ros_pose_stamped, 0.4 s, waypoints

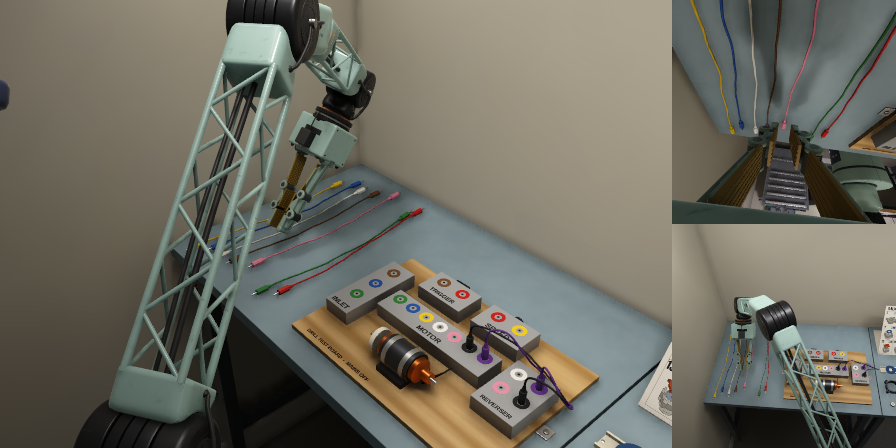R 538 -542 85, -2 64 -76, -100 -4 0, 24. Camera -551 133 897, 67 -51 -55, -62 -78 -4
pose: {position: {x: 0.5380, y: -0.5415, z: 0.0848}, orientation: {x: -0.676, y: 0.653, z: 0.247, w: 0.238}}
gripper: {position: 0.0237}

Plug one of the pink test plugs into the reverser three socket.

pose: {position: {x: 0.5358, y: -0.4971, z: 0.0511}, orientation: {x: -0.643, y: 0.623, z: 0.317, w: 0.311}}
